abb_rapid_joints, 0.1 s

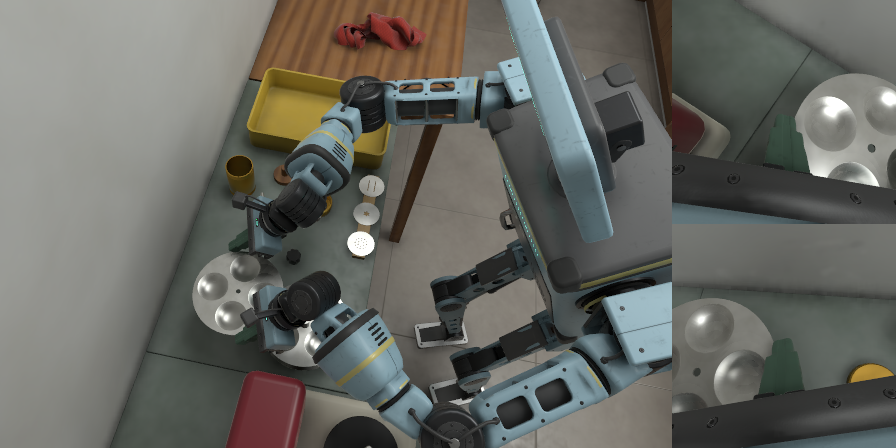R joints 100 23 -74 86 -142 81 63, 680 -115 122, 65 -6 -76, -5 -100 3, 0. L joints 100 18 -73 83 -142 80 61, 685 82 119, 64 2 -77, 1 -100 -1, 0. Torso joints 412. Base. Camera 627 397 1107, -14 -47 -87, -98 18 6
T_ROB_R: MoveAbsJ [100.4,22.7,-74.5,86.3,-142.1,81.0,63.2], vmax, fine, tool0;
T_ROB_R: g_MoveTo 0.0;
T_ROB_L: MoveAbsJ [99.7,18.4,-73.3,82.6,-142.4,79.5,61.4], vmax, fine, tool0;
T_ROB_L: g_MoveTo 0.0;
Set_torso [411.6];
Set_base [0.0,0.0,0.0];

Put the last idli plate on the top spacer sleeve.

T_ROB_R: MoveAbsJ [101.0,22.2,-73.7,95.4,-141.5,88.4,68.4], vmax, fine, tool0;
T_ROB_L: MoveAbsJ [99.3,24.8,-71.6,96.1,-140.5,85.4,64.5], vmax, fine, tool0;
Set_base [-0.1,0.0,0.0];
